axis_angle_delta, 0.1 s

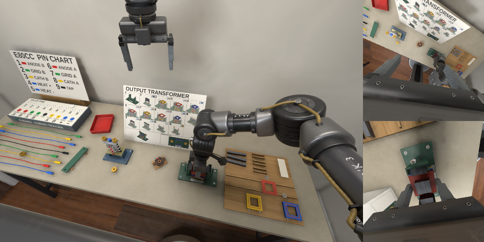R 454 4 70, 0 0 -100, -100 0 0, 58. L 539 195 499, 0 0 -100, 24 -97 0, 110. Base. Camera 127 16 741, 65 13 -74, 20 -98 0

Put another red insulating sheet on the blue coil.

right position: 0.0 0.0 -0.8; rotation: -0.78 0.25 -0.57 0.1; gripper: 7.3
left position: 0.0 0.0 0.0
base: 0.0 0.0 0.0
